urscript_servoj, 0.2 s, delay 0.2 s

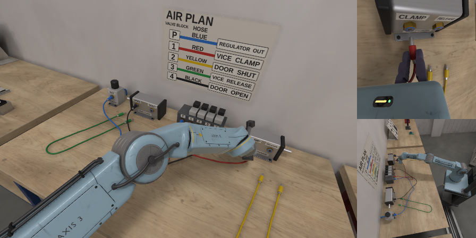R joints -13 71 -36 49 -119 -25 -60, 901 -12 59, 74 -8 -66, 37 -78 51, 13. Torso joints 481. Base. Camera 326 -166 571, 56 57 -60, 76 -65 8
servoj([-0.2196, 1.2398, -0.6216, 0.8477, -2.0682, -0.4410, -1.0506])
rq_move(209)
set_torso([0.481])
set_base([0.000, 0.000, 0.0000])

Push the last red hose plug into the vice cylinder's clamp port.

servoj([-0.2167, 1.2657, -0.6518, 0.7898, -2.0761, -0.4788, -0.9884])
rq_move(255)
